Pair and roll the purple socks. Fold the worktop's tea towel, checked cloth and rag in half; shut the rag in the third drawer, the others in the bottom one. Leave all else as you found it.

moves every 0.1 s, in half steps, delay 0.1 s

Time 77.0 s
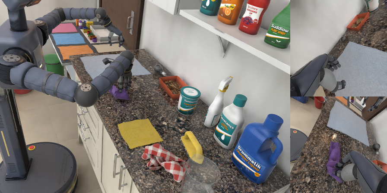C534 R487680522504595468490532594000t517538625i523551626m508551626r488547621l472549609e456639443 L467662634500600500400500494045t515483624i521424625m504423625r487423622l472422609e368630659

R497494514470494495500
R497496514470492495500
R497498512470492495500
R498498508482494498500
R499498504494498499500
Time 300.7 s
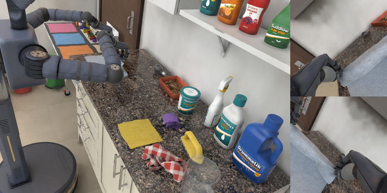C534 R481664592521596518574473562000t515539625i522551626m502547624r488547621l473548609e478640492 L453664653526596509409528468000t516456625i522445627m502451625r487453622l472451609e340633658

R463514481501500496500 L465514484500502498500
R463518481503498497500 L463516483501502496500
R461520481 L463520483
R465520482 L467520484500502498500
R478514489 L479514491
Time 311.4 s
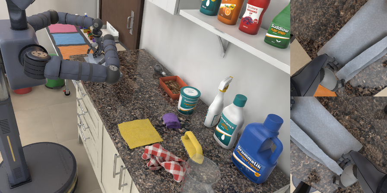C534 R449688578444577468566564538037t515521624i521573625m504572625r488573622l472575609e474648505 L424689642440577478428436474037t515479624i521428625m504428626r487427621l473425610e356635656

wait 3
Rt500503500i500497500m500498500r500496500l500496500 L499500496t500497500i500503500m500504500r500503500l500502500
R498502500t500505500i500495500m500496500r500495500l500494500 L496500491500498500500t500495500i500504500m500506500r500505500l500504500
R496502501i500495500r500495500 L492500490t500495500i500504500
R496502501t500504500i500495500m500496500r500495500l501494500 L492500490500496500500t500496500i500504500m500506500r500505500l500504500
R496502501t500503500i500495500m500496500r500495500l501495500 L494500490t500496500i500504500m500506500r500505500l500505500
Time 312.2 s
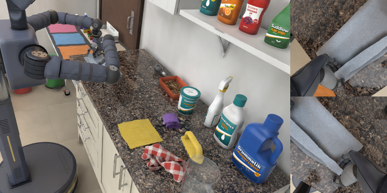C534 R449689578444576468566564538029t515525624i521568625m504569625r488568622l472570609e474648506 L423689641440577477428436473028t515475624i521431625m504433626r487431621l473428610e355635656

Rt500503500i500495500m500496500r500495500l500495500 L494500490500498500500t500496500i500504500m500506500r500505500
R498502500t500504500i500495500m500496500r500494500l500496500 L496500493500498500500t500496500i500504500m500506500r500505500l500505500
Ri500495500m500496500r500494500l500496500 Lt500496500i500504500m500506500r500505500l500506500
R500500500t500504500i500495500m500496500r500494500l500496500 Lt500496500i500504500m500506500r500505500l500506500
Rt500504500i500494500m500496500r500494500l500496500 Lt500496500i500505500m500506499r500505500l500506500
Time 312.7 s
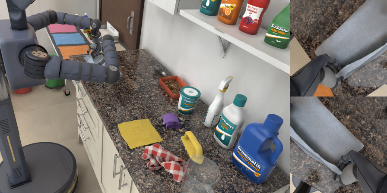C534 R448689579444577468566564538017t515530624i521560626m504563625r488559622l472562609e473649506 L422689639441577476429436471014t515469624i521437625m504442626r487439621l472436610e354635656

Rt499504500i500494500m500496500r500494500l500496500 Lt500496500i500505500m500506499r500505500l500506500
Rt499504500i500494500m500496500r500494500l500495500 Lt500495500i500505500m500506500r500505500l500506500
Rt500504500i500494499m500496500r500494500l500495500 Lt500495500i500505500r500505500l500506500
R500500500t500504500i500494499m500496500r500494500l500495500 Lt500495500i500505500m500505500r500505500l500506499
Rt500505500i500495499m500496500l500495500 Lt500495500i500505500r500505500l500506499
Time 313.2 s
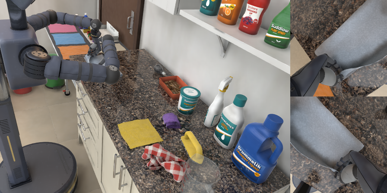C534 R448689579444577468566564538004t515535624i521552625m504557625r487550622l472555609e473649506 L422689639441577476429436471000t516463625i521445626m504450626r487447622l472445610e354635656

Rt500505500i500496499m500496500l500495500 Lt499495500i500506500r500505500l500505500
Rt500506500m500495500l500496500 Lt499493499i500506499r500504500
Rt500507499m500495500 Lt499492499i500506498
Rt500508499m500495500 Lt500490497m500504498
Rt501505499i499498500m500499500 Lt502477491i499512495m501507496
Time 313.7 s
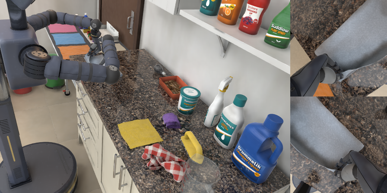C534 R448689579444577468566564538000t515538625i522551626m504551626r487547622l472549609e473649506 L422689639441577476429436471000t516461626i521448626m504451626r487453622l472451610e354635656

Rt502518494i498491497m501496498 Lt503466482i498519491m501511494
Rt504531486i498483493m501493495 Lt504463480i497522490m502511494
Rt505539480i498478490m501490494
hold
hold
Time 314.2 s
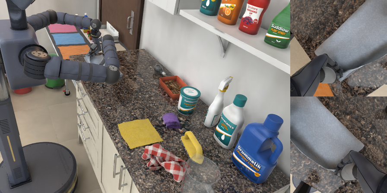C534 R448689579444577468566564538000t514540625i519551626m504550625r487547622l472549609e473649506 L422689639441577476429436471000t515455624i522448626m502453625r487453622l472451610e354635656

Lt504468482
hold
R500490498503500495500 L500490500503500495500
R500468498510496484500 L498468500508502481500
R501450496517494473500 L496450499511504470500
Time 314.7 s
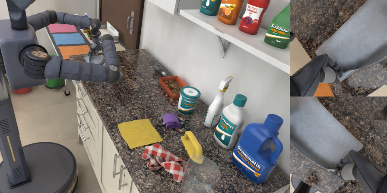C534 R449688579447579469568562540000t514540625i521551626m504550625r487547622l472549609e474648506 L422688639443579477427438470000t515455624i522448626m502454625r487453622l472451610e353635656

R501444496519494470500 L494444501512504468500
R502444499519494472500 L498446501511502470500
R508448500516494475500 L501450502511502472500e458484503
R512452501514496477500 L503452503510502474500e463484502
R512454501513498478500e506460491 L503454505510502476500e469486501
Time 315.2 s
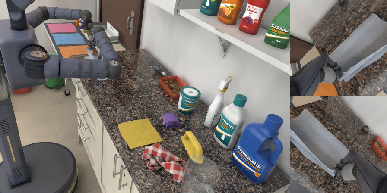C534 R451674579470594481578535552000t514540625i521551626m504550625r487547622l472549609e476640502 L423674640467594488412465467000t515455624i522448626m502454625r487453622l472451610e341631658

R512456503513498480500e508448485 L505456505507500477500
R515456506512500482500e503444488 L508456508507500479500
R521456509512500482500 L516456512507500481500e488490499
R526458510512500482500 L523458516507500481500
R530458511510500484500 L528458519507500481500
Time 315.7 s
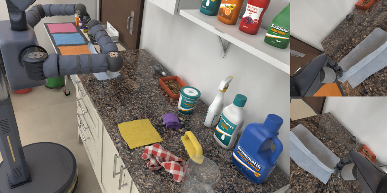C534 R457661581490599493582512555000t514540625i521550626m504549625r487547622l472549609e477626499 L427661643488599496407487466000t515455624i522448626m502454625r487453622l472451610e334627658

R532464512510500486500 L530464519506500483500
R536464515509500488500 L532464522506500485500
R537468517506500491500 L534468522505500489500
R539472517503500495500 L536472523
R541478518501500496500 L538476523501500496500
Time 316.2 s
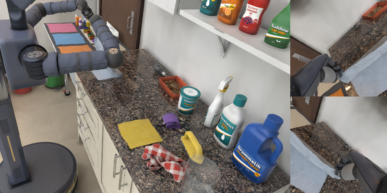C534 R466652586499600500583501556000t514540625i521550626m504549625r487547622l472549609e477622499 L437652649499600500406499466000t515455624i522448626m502454625r487453622l472451610e338626658

R543480516 L539480526
R543480518 L541482526
R545482519 L541484526
R547488519 L543486529
R549492520 L543490529
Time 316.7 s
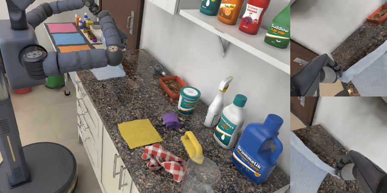C534 R476648591500600500583500556000t514540625i521550626m504549625r487547622l472549609e476620501 L447648654500600499406500466000t516455624i522448626m502454625r487453622l472451610e346624657

R547498519 L541496528
R545506519502500499500 L541506526502498499500e530494493
R547522519503500495500 L541522528503498495500
R545534517504500491500 L539532526506500493500
R536538513507500489500 L530538521504500491500
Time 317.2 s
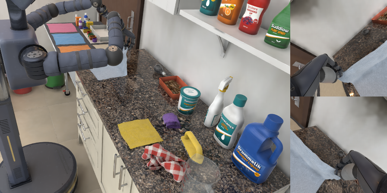C534 R488649597502600502583497556000t514540625i521550626m504549625r487547622l472549609e475622504 L458649660503600500406503466000t516455624i523448626m502454625r487453622l472451610e356623655

R519534505507500489500 L515534516505500489500
R496526493507500489500 L491526502505498487500
R472520479507502487500e508512475 L468520488508498485500
R455516471510502486500e508504467 L449516480508500485500
R448516467509500488500e507508469 L442516476506500485500e424516511
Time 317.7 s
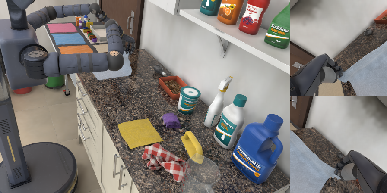C534 R487656596514599510582483555000t514540625i521550626m504549625r487547622l472549609e477626499 L457657660516599506407517466000t516455624i523448626m502454625r487453622l472451610e348630657

R452518468507500489500 L444518477505500487500
R455518471506500491500 L449518480505500489500
R457524471504500491500 L453524481504500491500
R459524472504500491500 L455522481502498490500
R459524472504502491500 L453524483502498492500
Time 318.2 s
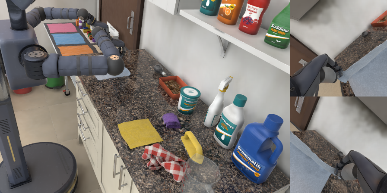C534 R476660590522596516579473554000t514540625i521550626m504549625r487547622l472549609e478630495 L446661654526596510410528467000t516455624i523448626m502454625r487453622l472451610e335633658

R459526472504502493500e501510496 L453526483504500493500
R461528474503500495500 L455526483504500493500
R468522478501500494500 L462524485
R483514486 L477514495500498498500
L491506502
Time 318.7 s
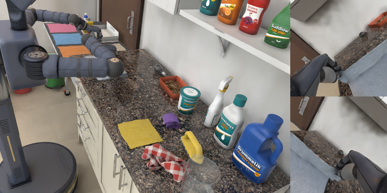C534 R466666585528594520578465553000t514540625i521550626m504549625r487547622l472549609e478633494 L436666649532594511412534468000t516455624i523448626m502454625r487453622l472451610e321636656

hold
hold
hold
hold
R510478502497502505500 L505478505499498506500
R519456508494502509500 L513456507497498512500
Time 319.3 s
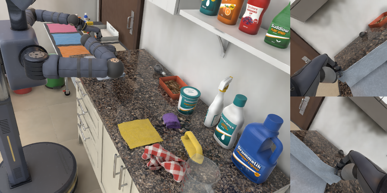C534 R466666585528594520578466553000t514540625i521550626m504549625r487547622l472549609e478633495 L436666649533594511412534468000t516455624i523448626m502454625r487453622l472451610e321636656

R526448512491502510500 L520448511497498514500e541474508
R530454513491502512500 L524452512495498513500
R531458516491502512500 L527458515495498513500
R533466518491502512500 L529468517495498513500
R539470519493500513500 L534472520497500514500
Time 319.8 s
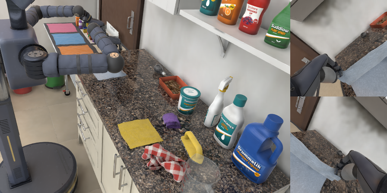C534 R473654589518598512582478553000t514540625i521550626m504549625r487547622l472549609e477625497 L442654651521597508409523465000t516454624i523448626m502454625r487453622l472451610e334630658

R542476520493500513500 L540476524496500516500
R548480524491500512500 L545478525494500515500
R549482526491500510500 L549482526494500515500
R551486526493500511500e492486525 L551486528495500513500
R552492524494500509500e491486521 L551492528497498512500
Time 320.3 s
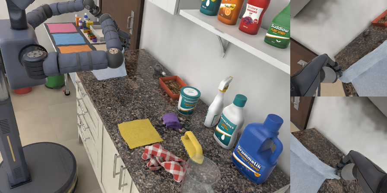C534 R483648594508599505583490554000t514541625i521551626m504549625r487547622l472549609e476623501 L452648657510599503407510465000t516454623i523447626m502454625r487453622l472451610e348626657

R550502524494500507500 L547502527498498508500e555486486
R548508524496500507500 L547510526498500508500
R548518524497500505500 L545516527499500506500
R548528524497500503500 L543528527499500506500
R544532523497500503500 L541532526
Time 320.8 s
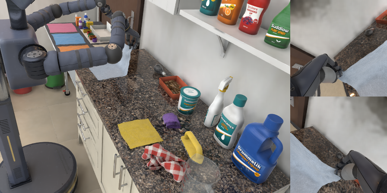C534 R497650602501600501584499555000t514541625i521551626m504549625r487547622l472549609e473622510 L466649664502600500407502464000t516454623i523447626m502454625r487453622l472451610e367624652

R541536520 L538536523
R535542516 L534542520
R528544513 L527546517
R510532502500500498500 L507532506
R488512491503500497500 L485510494502500499500
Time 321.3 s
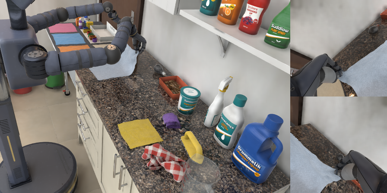C534 R506659606500600500584500555000t515541625i521551626m504549625r487547622l472549609e472627514 L475659669501600500407500464000t516454623i523447626m502454625r487453622l472451610e374628649

R464494477504500493500 L461494483503500495500
R446488469506500491500 L445488473504500491500e425498530
R442490466506502491500 L437488469505500489500e421500529
R444492466506502493500 L439492471504500491500e423506523
R448494469504500493500 L445494473502500490500e432506517
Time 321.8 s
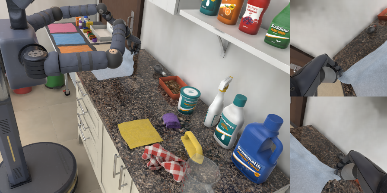C534 R496658601506600505584492554000t515541625i521551626m504549625r487547622l472549609e475627506 L465658664507600503407508464000t516454623i523447626m502454625r487453622l472451610e361628654

R450492470504500491500 L449492474502500490500
R450494470504500491500e505492477 L447494473504500493500
R449494472506500493500 L447494473504500491500
R449498472506500493500 L446496475504500491500
R451500472506500491500 L448500476502500490500
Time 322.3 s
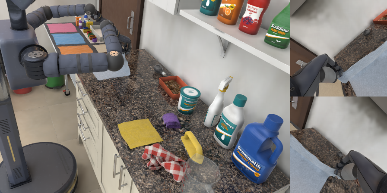C534 R482656594515598510582482554000t515541625i521551626m504549625r487547622l472549609e477627498 L451656656517598507408519465000t516454623i523447626m502454625r487453622l472451610e341630658

R453508473504500491500 L450508476502500490500
R455514473504500491500 L452516476504500491500
R455522473507500489500 L452524476505500489500
R458526476506500491500 L454528477505500489500
R473520483503500495500 L471520485
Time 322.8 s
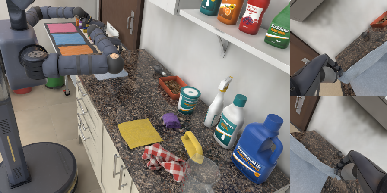C534 R470659587524596516580471552000t515541625i521551626m504549625r487547622l472549609e478630496 L439659650527596511411529466000t516454623i523447626m502454625r487453622l472451610e325633657

L489508495
Re500494498
hold
hold
hold
